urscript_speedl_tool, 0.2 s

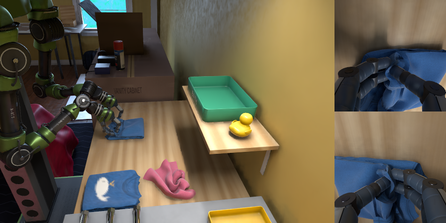R -267 733 998, 31 95 9, -94 32 -15, 0, tips 0 -8 142, 12 9 144, -12 9 144. L -275 733 1124, 32 95 -1, 94 -32 12, 0, tips 0 7 142, 12 -7 144, -12 -7 144. Base. Camera 776, 1 51 86, 100 -2 0

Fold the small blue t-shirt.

speedl(in_tool([-0.001, 0.015, -0.012, -0.38, -0.01, 0.00]), a=5) # right
rq_move(255) # right
set_thumb([0.000, -0.025, 0.020]) # right
set_index([0.000, 0.021, 0.013]) # right
set_middle([0.000, 0.020, 0.013]) # right
speedl(in_tool([-0.002, -0.014, -0.012, 0.41, 0.00, -0.02]), a=5) # left
rq_move(254) # left
set_thumb([0.000, 0.033, 0.021]) # left
set_index([0.000, -0.028, 0.011]) # left
set_middle([0.000, -0.025, 0.015]) # left
set_base([0.000, 0.000, 0.00])
